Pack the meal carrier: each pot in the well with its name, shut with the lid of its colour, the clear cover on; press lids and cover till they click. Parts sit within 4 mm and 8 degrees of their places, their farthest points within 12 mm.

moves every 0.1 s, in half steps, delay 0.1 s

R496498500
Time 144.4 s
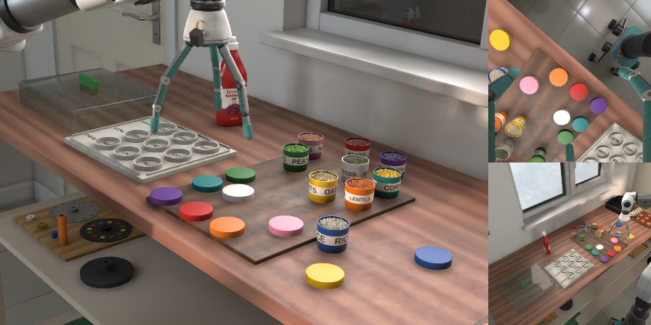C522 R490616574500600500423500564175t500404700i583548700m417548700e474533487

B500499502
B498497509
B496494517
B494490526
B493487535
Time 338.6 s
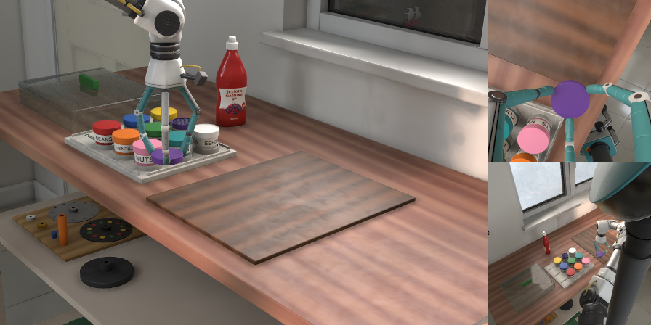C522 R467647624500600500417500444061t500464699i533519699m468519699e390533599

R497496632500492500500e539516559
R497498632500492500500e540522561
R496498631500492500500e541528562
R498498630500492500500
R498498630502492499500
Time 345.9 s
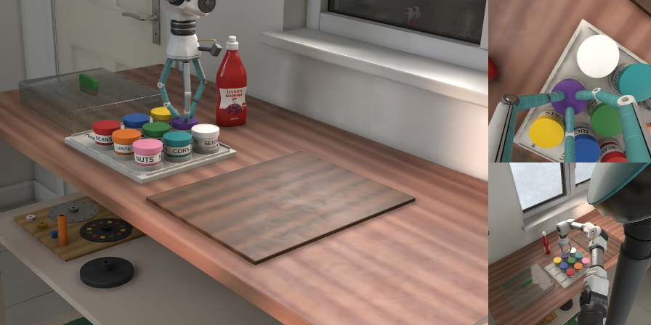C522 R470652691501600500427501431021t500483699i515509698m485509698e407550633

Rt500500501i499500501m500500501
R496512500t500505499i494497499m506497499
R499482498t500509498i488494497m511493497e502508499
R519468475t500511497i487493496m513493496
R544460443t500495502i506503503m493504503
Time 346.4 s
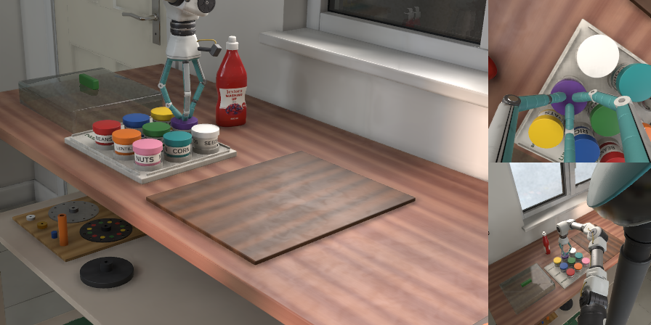C522 R473650689500600500428500431001t500492696i505503696m495503696e407550633

R563470414
R568486405
R550504429i503502500
R525516464
R504530489
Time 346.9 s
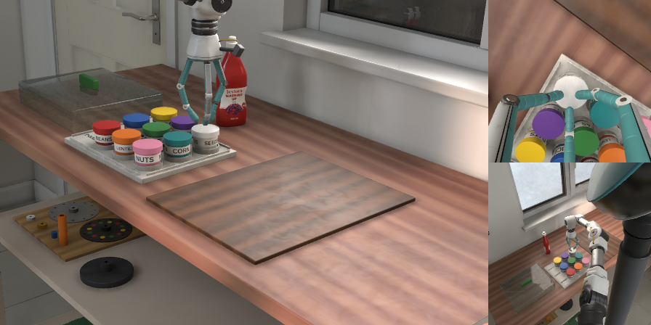C522 R484650675499600500428500431024t500482700i516509699m484509700e407552632

R496540500
R496540500
R495540498
R496542500i500500501m500500501
R496538500t500502500i498500500m502499500
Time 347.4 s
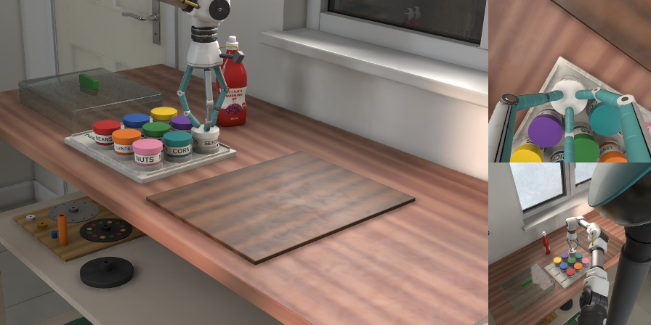C522 R484652675501600501427502431024t500481699i516508698m484509699e407554633

R497514499t500507498i493497498m507496498
R495484498t500511497i487493496m513493496
R474468479t500515495i483491494m517490494
R441458451t500495502i507504503m493504503
R412466427
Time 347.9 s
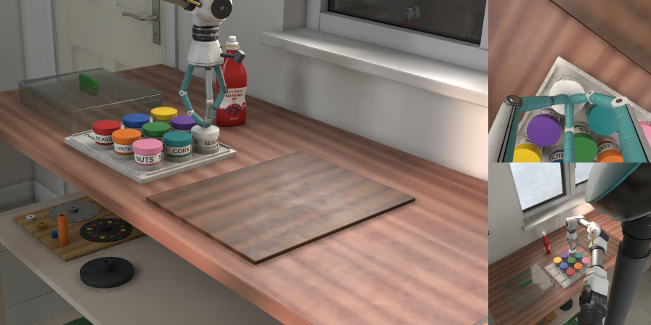C522 R480649670500600499428500431011t500487698i509505697m490505697e406548628

R399486420e457430414
R423504442m497502501
R459518471
R488534493
R500546500
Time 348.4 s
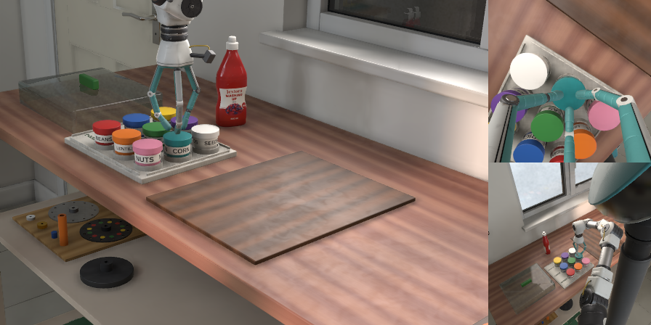C522 R468650661500600500428500431024t500481699i516509699m484509699e399537616

R501544502
R497540499
R500542500t500501500i498498500m502499500
R500538500t500506498i493495498m507496498
R500514500t500512497i486491496m514492496
